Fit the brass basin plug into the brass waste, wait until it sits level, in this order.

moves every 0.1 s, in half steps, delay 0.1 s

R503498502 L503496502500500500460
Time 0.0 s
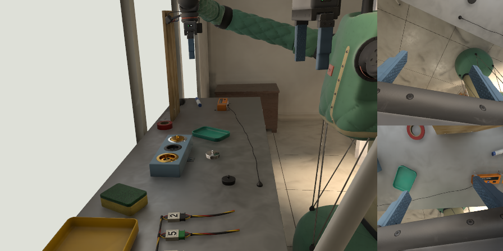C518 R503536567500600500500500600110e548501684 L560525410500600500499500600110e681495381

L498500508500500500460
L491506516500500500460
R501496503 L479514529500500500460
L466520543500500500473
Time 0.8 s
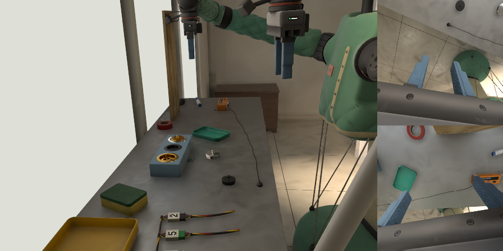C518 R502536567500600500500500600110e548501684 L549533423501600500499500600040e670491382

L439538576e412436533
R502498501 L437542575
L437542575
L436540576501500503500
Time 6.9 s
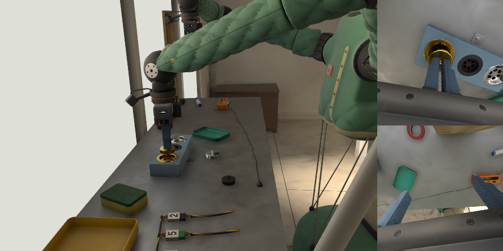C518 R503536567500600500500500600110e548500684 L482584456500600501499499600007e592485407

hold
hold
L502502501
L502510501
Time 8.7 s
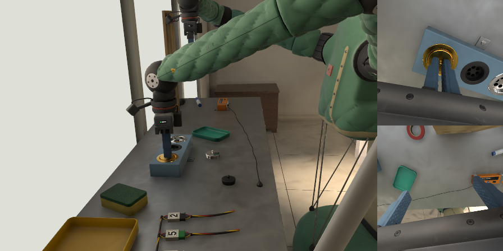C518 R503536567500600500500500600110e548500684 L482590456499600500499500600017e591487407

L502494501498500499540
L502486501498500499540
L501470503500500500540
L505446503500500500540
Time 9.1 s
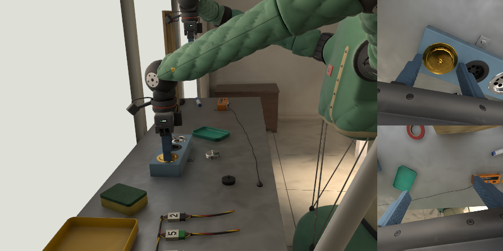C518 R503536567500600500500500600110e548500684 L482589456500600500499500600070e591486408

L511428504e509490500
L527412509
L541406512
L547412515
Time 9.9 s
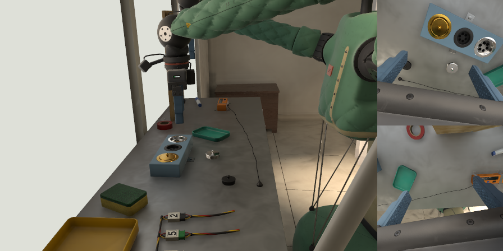C518 R503536567500600500500500600110e548500684 L493562459500600500499500600110e604478404

hold
hold
hold
hold
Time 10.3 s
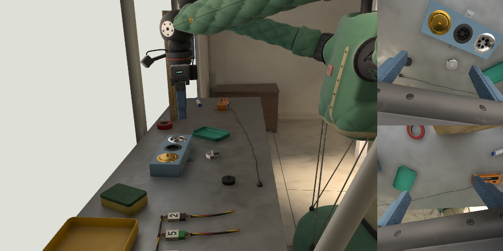C518 R503536567500600500500500600110e548500684 L494560459500600500499500600110e606477404

hold
hold
hold
hold
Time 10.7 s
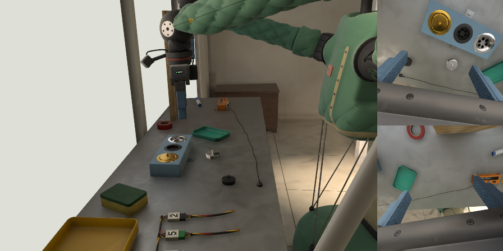C518 R503536567500600500500500600110e548500684 L494560459500600500499500600110e606477404

hold
hold
hold
hold
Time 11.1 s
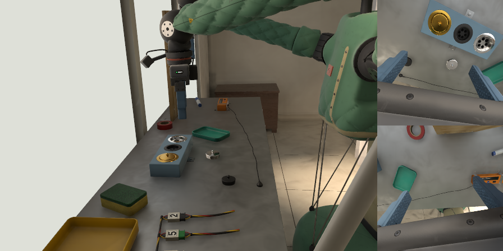C518 R503536567500600500500500600110e548500684 L494560459500600500499500600110e606477404

hold
hold
hold
hold
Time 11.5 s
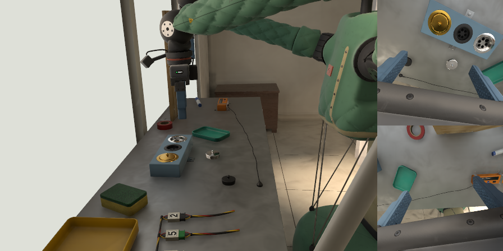C518 R503536567500600500500500600110e548500684 L494560459500600500499500600110e606477404

hold
hold
hold
hold
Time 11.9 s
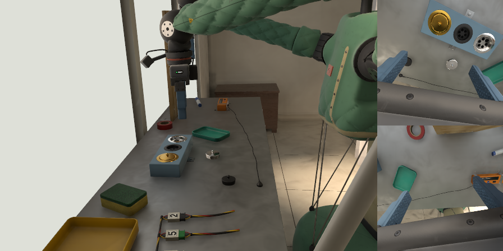C518 R503536567500600500500500600110e548500684 L494560459500600500499500600110e606477404

hold
hold
hold
hold
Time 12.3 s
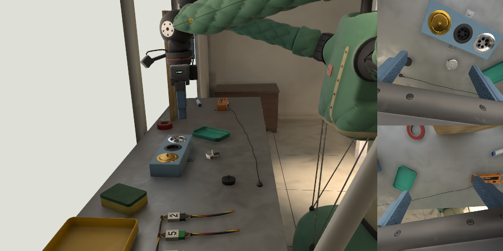C518 R503536567500600500500500600110e548500684 L494560459500600500499500600110e606477404

hold
hold
hold
hold
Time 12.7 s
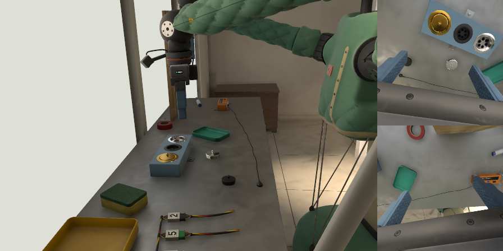C518 R503536567500600500500500600110e548500684 L494560459500600500499500600110e606477404

hold
hold
hold
hold
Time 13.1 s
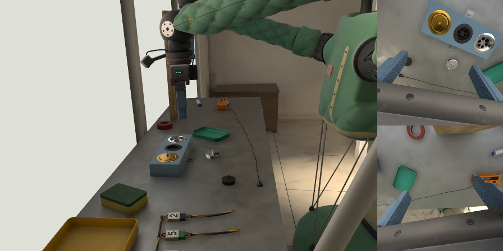C518 R503536567500600500500500600110e548500684 L494560459500600500499500600110e606477404

hold
hold
hold
hold
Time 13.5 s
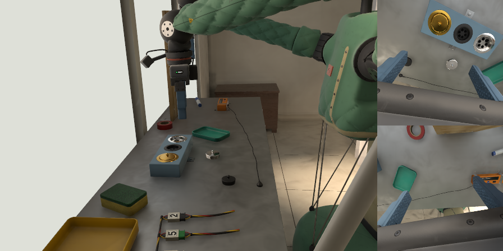C518 R503536567500600500500500600110e548500684 L494560459500600500499500600110e606477404

done
